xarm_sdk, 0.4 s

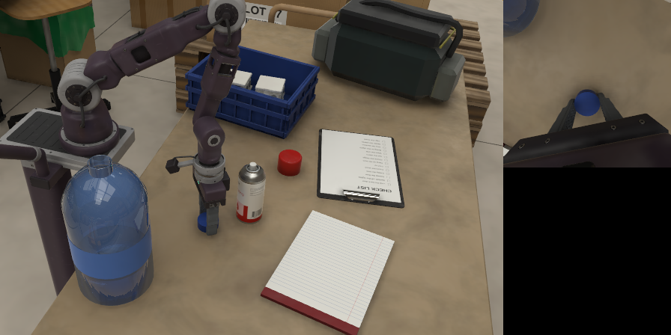R 379 21 14, 0 1 -100, -56 83 1, 49. Camera 657 -841 905, -16 77 -62, 96 26 6
arm.set_servo_cartesian([379.2, 21.1, 14.0, 179.6, 0.0, -145.7])
arm.set_gripper_position(381)

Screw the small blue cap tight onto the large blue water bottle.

arm.set_servo_cartesian([378.6, 19.6, 77.0, 180.0, -0.1, -144.4])
arm.set_gripper_position(310)
